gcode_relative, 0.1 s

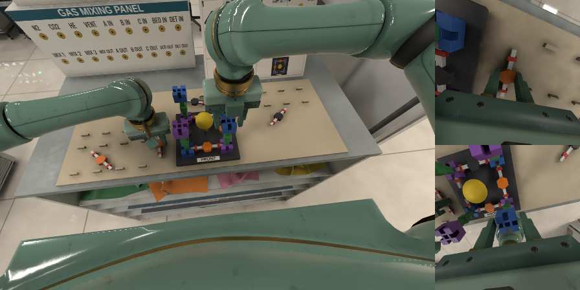R 368 -63 1043, 1 0 -100, 0 -100 0, 48. L 411 155 902, 0 0 -100, -12 99 0, 29. Base. Camera 119 -7 1389, 48 -5 -88, -11 -99 0

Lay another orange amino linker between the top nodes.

T2 G91 G1 X0.0 Y0.0 Z0.0 A0.0 B0.0 C0.0 S0.0
